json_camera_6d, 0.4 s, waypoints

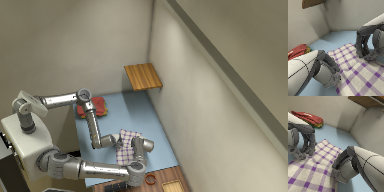R -55 368 1976, -31 65 69, 4 -72 69, 4, tips 18 45 131, 24 64 134, 6 66 134, -11 64 131. L -175 358 1976, 14 72 68, -11 70 -71, 9, tips 17 -40 133, 25 -65 134, 6 -67 134, -11 -64 131. Base. Camera 2435, 7 -73 -68
{"right": {"position": [-0.055, 0.368, 1.976], "rotation": [-0.948, -0.246, -0.200, 0.039, -0.718, 0.695], "gripper": 0.004, "thumb": [0.018, 0.045, 0.131], "index": [0.024, 0.064, 0.134], "middle": [0.006, 0.066, 0.134], "ring": [-0.011, 0.064, 0.131]}, "left": {"position": [-0.175, 0.358, 1.976], "rotation": [0.984, -0.019, -0.175, -0.112, 0.698, -0.708], "gripper": 0.009, "thumb": [0.017, -0.040, 0.133], "index": [0.025, -0.065, 0.134], "middle": [0.006, -0.067, 0.134], "ring": [-0.011, -0.064, 0.131]}, "base": [0.000, 0.000, 0.000]}

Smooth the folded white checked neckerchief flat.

{"right": {"position": [-0.055, 0.371, 1.977], "rotation": [-0.947, -0.250, -0.201, 0.040, -0.715, 0.698], "gripper": 0.012, "thumb": [0.016, 0.038, 0.134], "index": [0.025, 0.066, 0.135], "middle": [0.006, 0.066, 0.135], "ring": [-0.011, 0.061, 0.131]}, "left": {"position": [-0.175, 0.359, 1.976], "rotation": [0.984, -0.021, -0.175, -0.111, 0.697, -0.709], "gripper": 0.015, "thumb": [0.016, -0.037, 0.134], "index": [0.024, -0.067, 0.135], "middle": [0.006, -0.067, 0.134], "ring": [-0.011, -0.063, 0.131]}, "base": [0.000, 0.000, 0.000]}
